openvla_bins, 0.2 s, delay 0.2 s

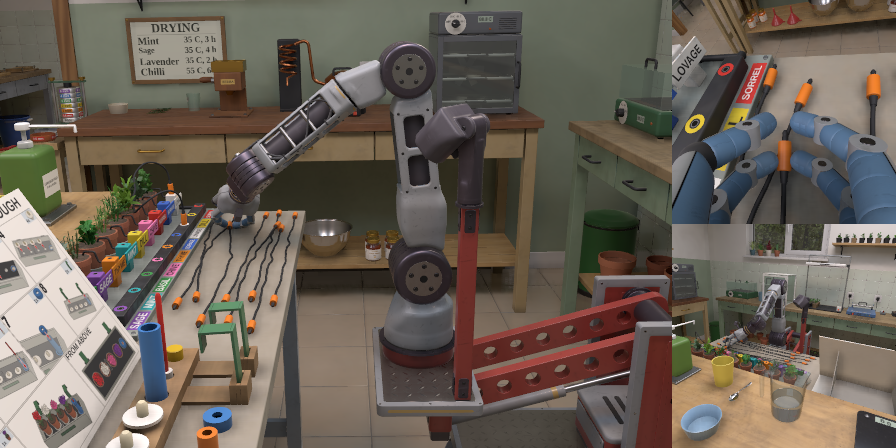R -251 -18 1621, -30 35 89, 95 12 27, 10, tips 18 -13 147, 18 13 146, -18 13 146, -18 -13 146. Base. Camera 1295, -2 -95 -30

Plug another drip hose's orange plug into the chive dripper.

132 125 127 128 128 128 21 128 128 128 128 128 128 128 128 128 128 128 128 128 128 128
